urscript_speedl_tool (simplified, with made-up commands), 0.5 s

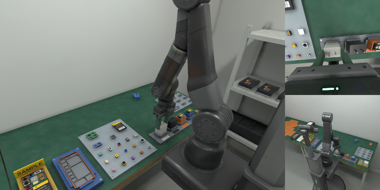R 135 567 731, 0 100 1, 75 0 67, 51. Base. Camera 643, 3 48 87, 100 -6 0

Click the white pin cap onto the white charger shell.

speedl(in_tool([0.001, 0.000, 0.009, 0.00, 0.00, 0.00]), a=5)
rq_move(110)
set_base([0.000, 0.000, 0.000])
